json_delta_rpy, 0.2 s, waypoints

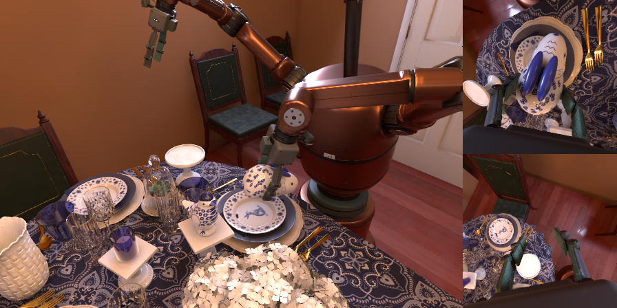R 659 -480 446, 25 -33 -91, -79 -61 0, 70. L 632 99 188, 7 -30 -95, 51 83 -23, 92. Camera 1120 580 723, -51 -67 -54, -78 63 -3

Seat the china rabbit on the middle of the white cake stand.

{"right": {"position": {"x": -0.1, "y": -0.1, "z": -0.4}, "rotation": {"roll": 0.1, "pitch": 0.0, "yaw": 0.0}}, "left": {"position": {"x": 17.4, "y": -63.6, "z": 17.6}, "rotation": {"roll": 0.0, "pitch": 0.0, "yaw": 1.5}, "grip": 0.60}}
